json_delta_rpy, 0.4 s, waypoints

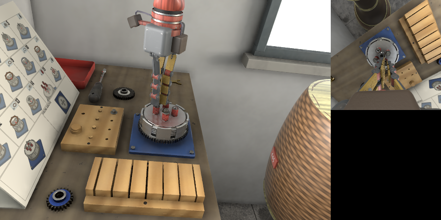R 525 18 938, 0 0 -100, 30 95 0, 6. Base. Camera 432 551 1256, 11 -83 -55, -97 -20 12

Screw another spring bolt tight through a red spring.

{"arm": {"position": {"x": 0.0, "y": -0.6, "z": -3.8}, "rotation": {"roll": -0.2, "pitch": -0.1, "yaw": -34.8}, "grip": 0.00}}
